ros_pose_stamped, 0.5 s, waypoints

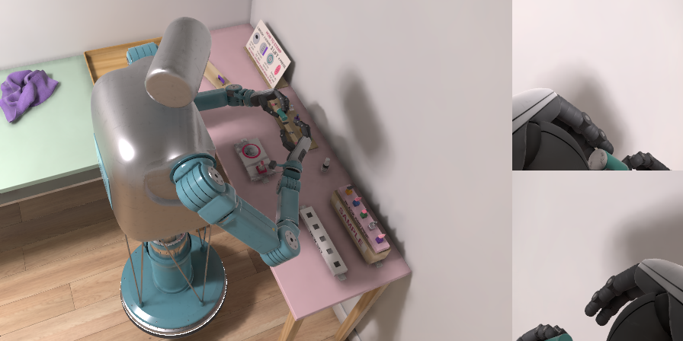R 476 47 1018, 6 100 -7, 87 -2 50, 40, tips 15 17 124, 24 72 126, 7 73 125. L 475 129 1018, 7 -100 1, -86 -6 -50, 15, tips 15 -30 124, 22 -60 126, 4 -60 125. Base. Camera -157 -846 2213, 30 52 -80, 91 -40 9
right_pose: {position: {x: 0.4760, y: 0.0470, z: 1.0177}, orientation: {x: -0.386, y: -0.622, z: -0.600, w: 0.323}}
right_gripper: {position: 0.0397}
right_thumb: {thumb_x: 0.0153, thumb_y: 0.0173, thumb_z: 0.1244}
right_index: {index_x: 0.0241, index_y: 0.0716, index_z: 0.1256}
right_middle: {middle_x: 0.0069, middle_y: 0.0725, middle_z: 0.1253}
left_pose: {position: {x: 0.4747, y: 0.1291, z: 1.0183}, orientation: {x: 0.370, y: -0.598, z: 0.628, w: 0.333}}
left_gripper: {position: 0.0150}
left_thumb: {thumb_x: 0.0149, thumb_y: -0.0299, thumb_z: 0.1244}
left_index: {index_x: 0.0221, index_y: -0.0598, index_z: 0.1262}
left_middle: {middle_x: 0.0041, middle_y: -0.0600, middle_z: 0.1250}
base: {forward: 0.0000, left: 0.0000, turn_left: 0.000}

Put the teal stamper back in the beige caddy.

right_pose: {position: {x: 0.4835, y: -0.0108, z: 1.0077}, orientation: {x: -0.471, y: -0.757, z: -0.401, w: 0.213}}
right_gripper: {position: 0.0363}
right_thumb: {thumb_x: 0.0153, thumb_y: 0.0211, thumb_z: 0.1244}
right_index: {index_x: 0.0241, index_y: 0.0718, index_z: 0.1256}
right_middle: {middle_x: 0.0069, middle_y: 0.0728, middle_z: 0.1253}
left_pose: {position: {x: 0.4597, y: 0.2448, z: 0.9983}, orientation: {x: 0.440, y: -0.694, z: 0.507, w: 0.261}}
left_gripper: {position: 0.0009}
left_thumb: {thumb_x: 0.0165, thumb_y: -0.0405, thumb_z: 0.1216}
left_index: {index_x: 0.0212, index_y: -0.0519, index_z: 0.1238}
left_middle: {middle_x: 0.0038, middle_y: -0.0578, middle_z: 0.1239}
base: {forward: -0.0001, left: 0.0000, turn_left: 0.000}
